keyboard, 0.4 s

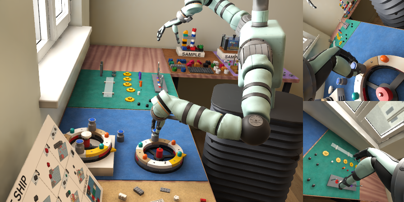R 113 372 1481, 0 100 0, -96 0 27, 81, tips 13 -10 103, 18 89 104, 3 90 105. L 66 609 1006, -9 100 3, 8 4 -100, 15, tips 12 -25 104, 18 -52 105, 3 -53 105. Base. Camera 1428, 3 43 90, 100 -8 0

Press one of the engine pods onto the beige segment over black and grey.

R> w1 L> d1 f9 w1 x15 thumb 2 -5 -3 index 0 2 -1
